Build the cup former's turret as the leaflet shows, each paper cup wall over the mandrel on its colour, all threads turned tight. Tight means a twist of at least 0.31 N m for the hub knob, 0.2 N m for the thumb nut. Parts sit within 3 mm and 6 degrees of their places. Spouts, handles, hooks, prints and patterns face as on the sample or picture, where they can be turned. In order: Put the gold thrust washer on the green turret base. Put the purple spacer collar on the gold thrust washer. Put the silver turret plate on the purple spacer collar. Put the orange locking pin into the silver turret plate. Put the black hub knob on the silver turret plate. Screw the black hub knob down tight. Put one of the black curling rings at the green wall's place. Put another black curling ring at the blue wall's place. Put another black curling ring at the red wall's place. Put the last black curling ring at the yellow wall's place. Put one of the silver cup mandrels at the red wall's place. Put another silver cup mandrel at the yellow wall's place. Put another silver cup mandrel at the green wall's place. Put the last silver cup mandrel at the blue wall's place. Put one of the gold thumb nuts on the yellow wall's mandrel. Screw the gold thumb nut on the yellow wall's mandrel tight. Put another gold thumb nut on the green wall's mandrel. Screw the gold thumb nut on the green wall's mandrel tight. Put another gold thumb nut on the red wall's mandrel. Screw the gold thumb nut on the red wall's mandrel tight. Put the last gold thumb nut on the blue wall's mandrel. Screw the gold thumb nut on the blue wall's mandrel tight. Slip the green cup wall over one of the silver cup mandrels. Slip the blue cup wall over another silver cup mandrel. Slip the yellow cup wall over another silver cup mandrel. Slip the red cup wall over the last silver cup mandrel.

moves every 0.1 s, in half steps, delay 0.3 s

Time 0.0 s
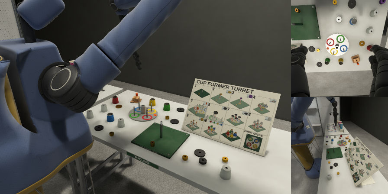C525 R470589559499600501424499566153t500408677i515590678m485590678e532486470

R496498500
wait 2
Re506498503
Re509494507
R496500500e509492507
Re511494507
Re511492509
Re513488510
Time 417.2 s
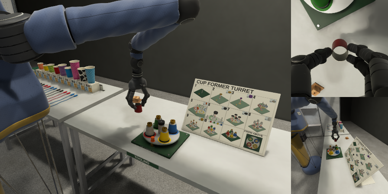C525 R486648538500600501412500453036t500470677i515529678m485528678e531509456

R535476402498470500500e511498382
R532480409498472500500e508516384
R524488424498476500500e507536394
R517496444498484500500
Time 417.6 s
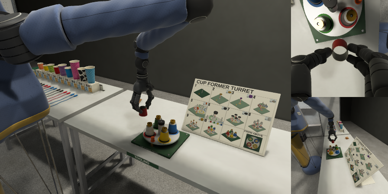C525 R494643517500600501425501434036t500470677i515528678m485528678e536506432

R510500467498490500500
R504500486
hold
hold
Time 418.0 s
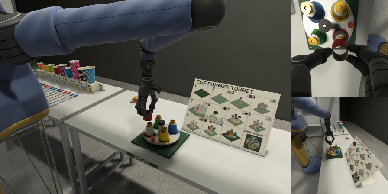C525 R500641500499600501438500422036t500470677i515528678m485528678e537511410

hold
R500502498
R502508500498500498500
R502516502
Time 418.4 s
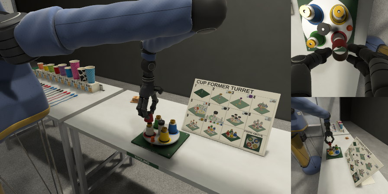C525 R500641499500600500439500421036t500470677i515528678m485528678e537511408

R501524504
R500532502
R498536500e504532500
R498544500500500500500e504550500
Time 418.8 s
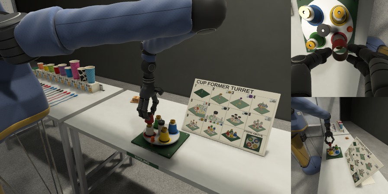C525 R501643499500600499439500421036t500470677i515528678m485528678e537512410

R498550498
R496550498
R496540500
R496526500
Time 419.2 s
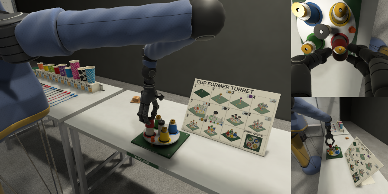C525 R502652499500600499439499421036t500470677i515528678m485528678e538518411

R496512500
hold
hold
hold
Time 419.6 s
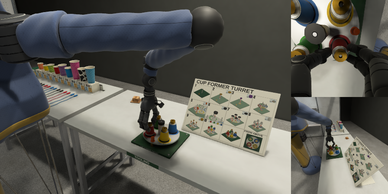C525 R502661499500600499439499421036t500470677i515528678m485528678e538524414

R498498500t500501500i500499500
Rt500501500i500500501
Rt500498500i500502500m500502500
Rt500497500i500503500m500503500
